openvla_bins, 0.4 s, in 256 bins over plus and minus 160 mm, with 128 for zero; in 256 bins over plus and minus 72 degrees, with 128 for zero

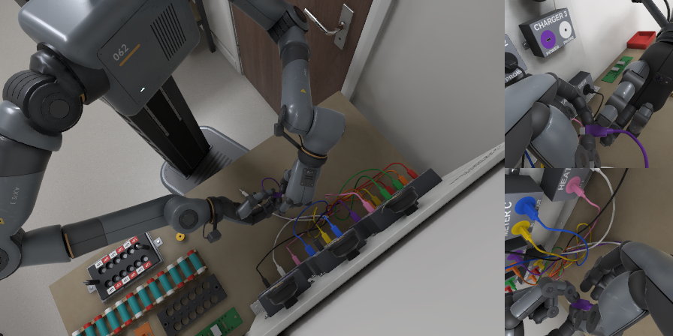R 49 74 752, 85 -52 5, 30 56 77, 24, tips 17 27 123, 25 67 124, 6 67 124, -13 41 67. L 72 76 756, -32 36 87, 3 -92 39, 2, tips 17 -32 107, 25 -56 108, 6 -45 63, -14 -43 56. Base. Camera 911, -8 -33 -94

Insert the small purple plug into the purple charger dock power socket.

130 127 129 128 128 128 65 128 128 128 128 128 128 128 128 128 128 128 128 128 128 128 128 128 128 0 128 128 128 128 128 128 128 128 128 128 128 128 128 128 128
